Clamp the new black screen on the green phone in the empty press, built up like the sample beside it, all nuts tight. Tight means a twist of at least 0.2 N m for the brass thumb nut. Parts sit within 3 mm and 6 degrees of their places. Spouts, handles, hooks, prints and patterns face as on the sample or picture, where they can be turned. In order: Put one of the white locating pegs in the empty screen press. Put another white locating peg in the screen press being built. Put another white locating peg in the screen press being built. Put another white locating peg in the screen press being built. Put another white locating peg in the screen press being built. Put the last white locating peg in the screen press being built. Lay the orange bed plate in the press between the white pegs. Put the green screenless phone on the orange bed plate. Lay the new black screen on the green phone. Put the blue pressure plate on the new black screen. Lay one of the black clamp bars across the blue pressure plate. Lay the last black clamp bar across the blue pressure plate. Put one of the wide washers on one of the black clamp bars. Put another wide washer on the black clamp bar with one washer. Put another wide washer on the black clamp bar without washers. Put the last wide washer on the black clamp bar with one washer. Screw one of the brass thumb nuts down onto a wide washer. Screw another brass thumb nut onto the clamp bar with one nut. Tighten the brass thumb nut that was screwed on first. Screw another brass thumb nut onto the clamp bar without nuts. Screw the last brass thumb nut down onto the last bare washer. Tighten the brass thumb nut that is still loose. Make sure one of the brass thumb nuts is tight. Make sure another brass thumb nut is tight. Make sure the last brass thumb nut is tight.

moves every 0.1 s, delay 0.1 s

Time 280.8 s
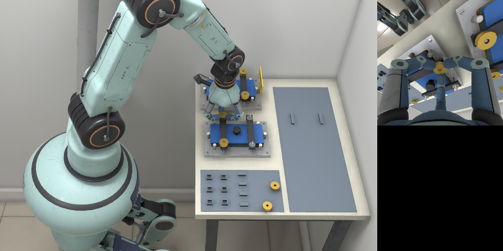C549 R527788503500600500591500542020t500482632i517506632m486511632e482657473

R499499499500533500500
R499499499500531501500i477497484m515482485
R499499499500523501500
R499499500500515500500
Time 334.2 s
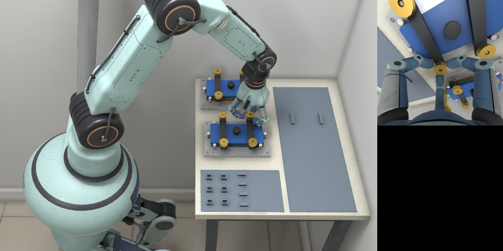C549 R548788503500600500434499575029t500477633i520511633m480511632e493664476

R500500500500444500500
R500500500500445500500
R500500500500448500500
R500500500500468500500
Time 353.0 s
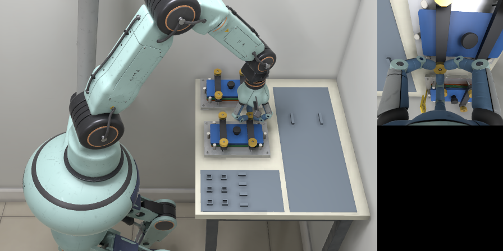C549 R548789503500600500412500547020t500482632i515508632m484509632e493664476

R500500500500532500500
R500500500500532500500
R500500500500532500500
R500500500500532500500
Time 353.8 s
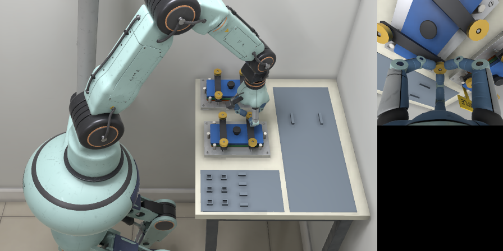C549 R548789503500600500494500600020t500482632i515508632m484509632e493664476

R500499500500532500500
R500499500500531500500
R500500500500532500500
R500500500500532500500
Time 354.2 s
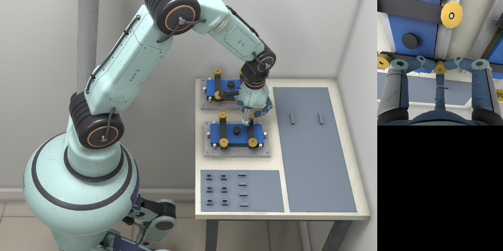C549 R548789503500600500541500591020t500482632i515508632m484509632e493664476

R500499500500531500500
R500499500500531500500
R500500500500532500500
R500499500500532500500
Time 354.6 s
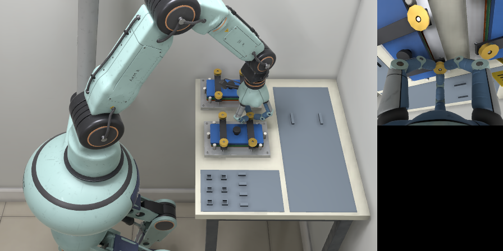C549 R548789503500600500579500562020t500482632i515508632m484509632e493664476

R500499500500532500500i486493490m512492492
R500500500500532500500
R500500500500532500500
R500499500500532500500
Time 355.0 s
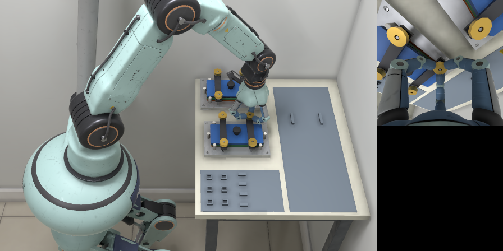C549 R548789503500600500597500524020t500482632i516508632m485509632e493664476

R500499500500532500500
R500500499500532500500
R500500499500532500500
R500499500500532500500t500510494i484494489m512490491
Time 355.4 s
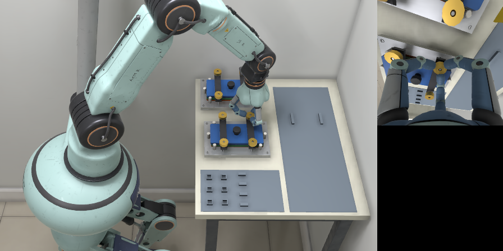C549 R548789503500600500597500477020t500482632i516507632m485510632e493664476

R500499500500532500500t500511493i482494487m513488490
R500500499500532500500t500513491i480493485m515487487
R500500499500531500500i479493484
R500499500500526500500m515486487
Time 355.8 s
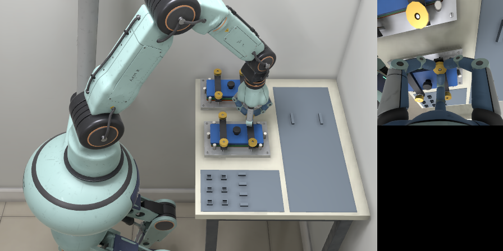C549 R548789503500600500575500434020t500482632i517506632m486510632e493664476

R500499500500522500500
R500499500500520500500
R500499500500519500500
R500499500500518500500
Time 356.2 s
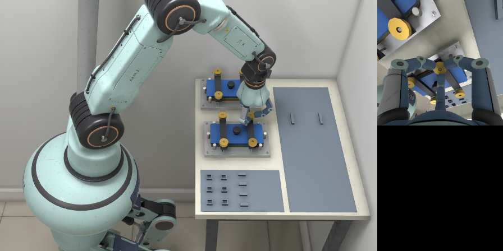C549 R548789503500600500545500411020t500482632i517506632m486510632e493664476

R500499500500518500500
R500499500500514500500
R500499500500509500500i478494484m514485487
R500499500500507500500
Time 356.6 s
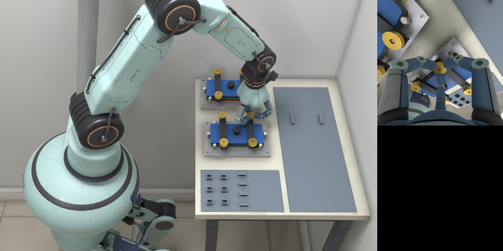C549 R548789503500600500524500403020t500482632i517506632m486510632e493664476

R500499500500507500500
R500499500500507500500
R499499500500506500500i477496484m514484487
R499499500500506500500
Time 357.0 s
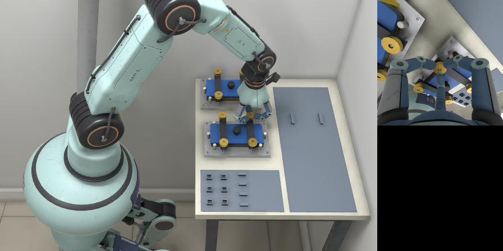C549 R548789503500600500515500401020t500482632i517506632m486510632e493664476

R500500500500507500500
R500500500500507500500
R499499500500507500500
R499499500500507500500
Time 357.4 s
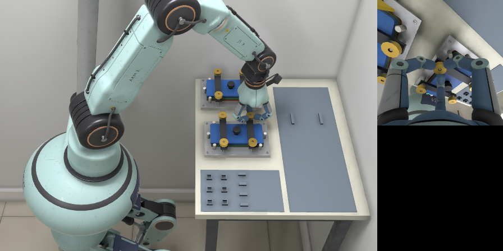C549 R548789503500600500507500400020t500482632i517506632m485510632e493664476

R499500500500507500500i477497483m513483487
R500500500500507500500
R500499500500507500500
R499499500500507500500
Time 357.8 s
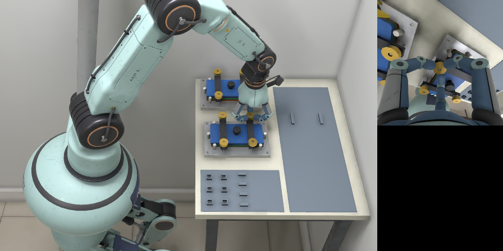C549 R548789503500600500497500400020t500482632i516506632m485510632e493664476

R499499500500507500500
R499499500500507500500
R499499500500508500500
R499499500500512500500i476497483m513482486
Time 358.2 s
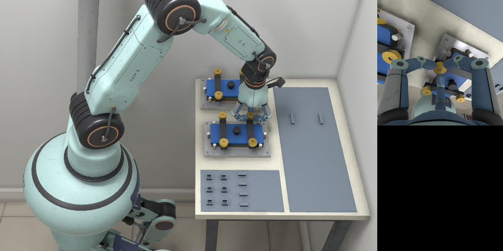C549 R548789503500600500487500401020t500482632i516507632m485510632e493664476

R499499500500517500500
R499499500500519500500
R499499500500520500500
R499499500500519500500
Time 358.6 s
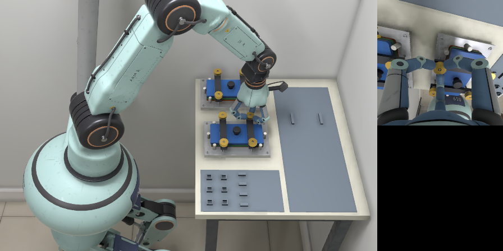C549 R548789503500600500468500405020t500482632i516507632m485509632e493664476

R499499500500519500500
R499499500500515500500
R500500501500510500500i476499483m513481486
R500500501500507500500
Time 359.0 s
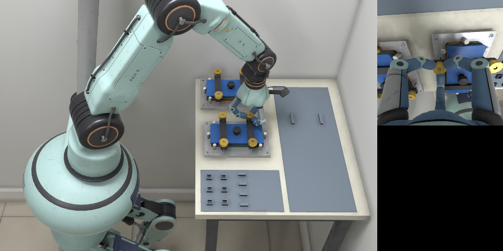C549 R548789503500600500444500417020t500482632i516507632m485510632e493664476

R499500501500507500500
R500500500500499500500
hold
hold
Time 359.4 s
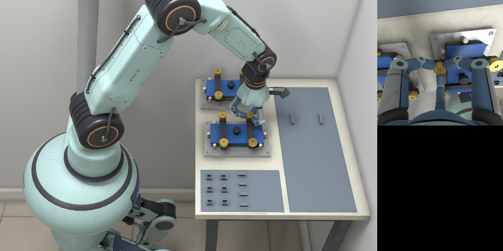C549 R548789503500600500443500418020t500482632i515507632m485510633e493664476

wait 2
Rt500509494i484497489m511488491
R500500500500500500500t500502499i496500498m502496499
Rt500498500i501501500m499501500
R500500501500500500500t500496500i503502500m497502500
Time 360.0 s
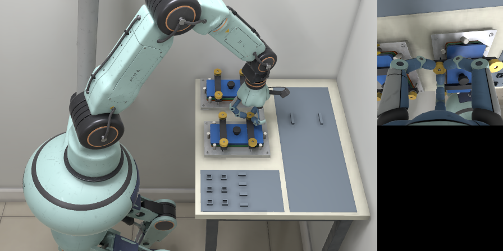C549 R548789503499600500444500417020t500481632i516507632m484510633e493664476

R500500501500499500500t500494500i505504500m495502500
R500500500500498500500i505505500m495502499
R500498500500493500500m497501500
R500495500500486500500i501502501
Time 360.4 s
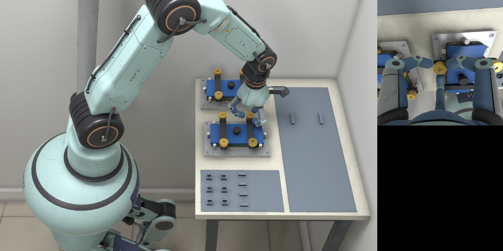C549 R548789503499600500446500416032t500475632i521511632m480512632e493664476

R500492500500473500500
R500491500500460500500
R500492499500451500500t500501500
R500494498500444500500
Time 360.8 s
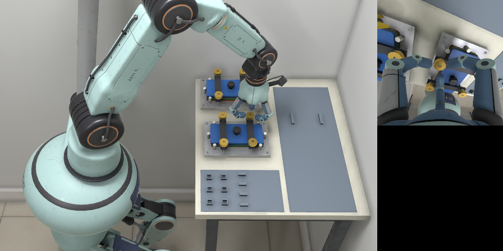C549 R548785503500600500491500400034t500475632i521512633m479513633e491663475

R500496495500442500500
R500496492500441500500
R500497488500441500500
R500498485500441500500
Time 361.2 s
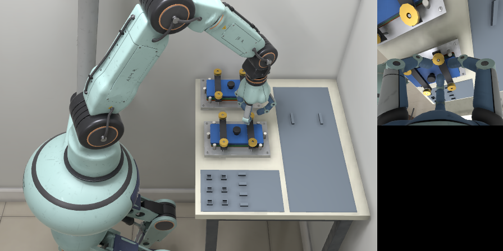C549 R548783500500600500570500429033t500476632i521512633m479513633e490661474

R499499482500441500500
R499499480500441500500
R500499478499441500500
R500500477499441500500
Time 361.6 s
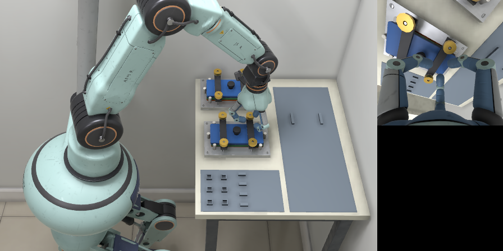C549 R548783492501600500600499510033t500476632i521512633m479513633e488660471

R500501478500441501500
R500501479500441501500
R500501481499442500500
R500501484499441499500
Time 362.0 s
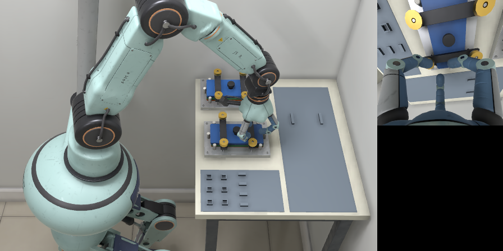C549 R548783483500600500564500577033t500476632i521512633m479513633e487659468

R499502487500441500500
R500504490500440500500
R500505494499440500500
R500505498499441500500
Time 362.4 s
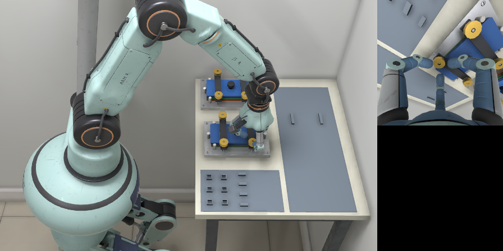C549 R548784477500600500470500595033t500476632i521512633m479513633e487659466

R500507500499447500500
R500509500500455500500
R500508500500467500500
R500506500500480500500
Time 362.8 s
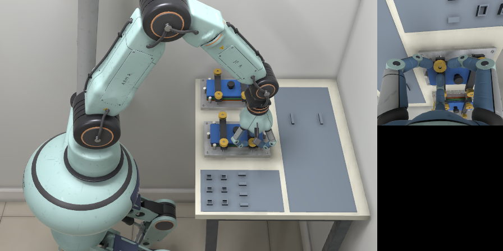C549 R547787477500600500414500550033t500476632i521512633m479513633e489660466

R500503500500490500500
hold
hold
hold
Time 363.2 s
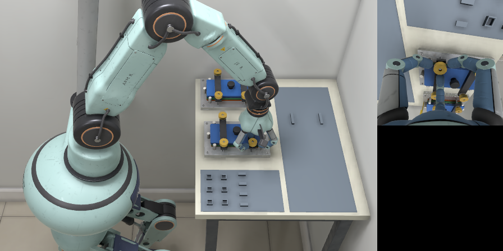C549 R548789477500600500408500538033t500476632i521512633m479513633e490661466

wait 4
R500501500
hold
R500501500
hold
hold
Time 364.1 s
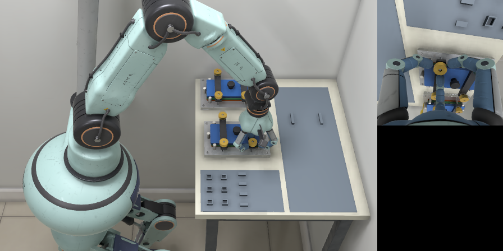C549 R548789477500600500408500539033t500476632i521512633m479513633e490661466

Rt500504500i496497500m504497500
R499499500500501500500
Rt500504501i495497500m504497500
R500499500500501500500t500503501i495498500m505497500
R500500500500502500500t500498500i495498500m505497500
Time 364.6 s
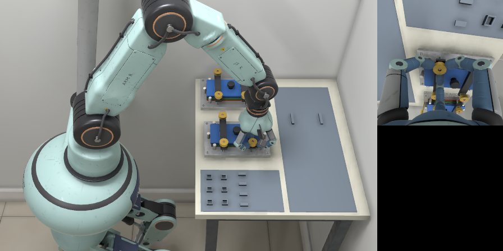C549 R547789477500600500408500540024t500480633i517509633m483510633e490661466

R500500500500506500500t500500499i499499499m501499499
R500500500500524500500t500506496i492495494m508496494
R500500499500544500500t500512493i485492488m515492488
R500500500500554500500t500515491i480490484m519488484
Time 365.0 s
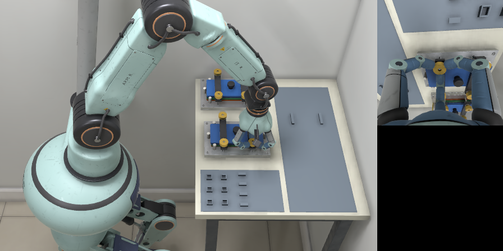C549 R547789477500600500421500562020t500481632i516507632m485510632e490661466

R501499500500556500500t500512492i480493485
R501499500500557500500
R500499500500556500500i479495486m516486486
R500499500500556500500t500511493
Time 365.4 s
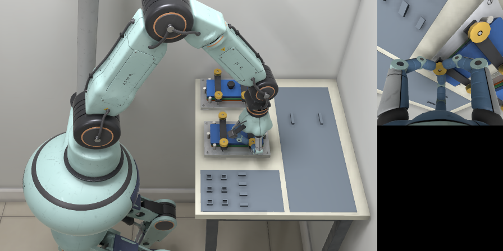C549 R547789477500600500483500599018t500483631i516505631m487511632e490661466

R500499500500557500500t500510494i481497487m514486487
R500499499500556500500t500509494i481498488m513486488
R500499499500556500500
R500499499500556499500t500511493i479496486m515485486
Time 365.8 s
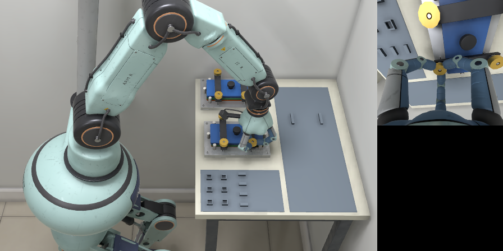C549 R547789477500600499570500572018t500483631i515506632m486511632e490661466

R500499499500557499500m516485485
R500499499501557500500
R500499499501555500500i478496486
R499499499500556500500
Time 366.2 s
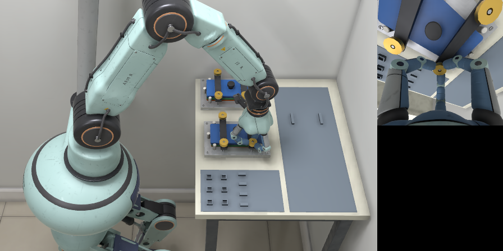C549 R548789477500600500600500505018t500483631i515506632m486510632e490661466

R499499499500557500500
R499499499500557500500i478497485m516485485
R499499499500556499500
R499499499500555499500
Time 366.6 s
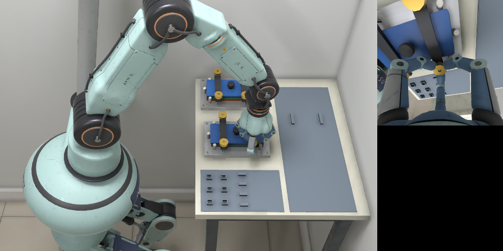C549 R548789477500600499562500422018t500483631i515506632m486510632e491661466

R498499500501556500500
R498499500501557500500
R499499500500556500500
R499499500500556500500
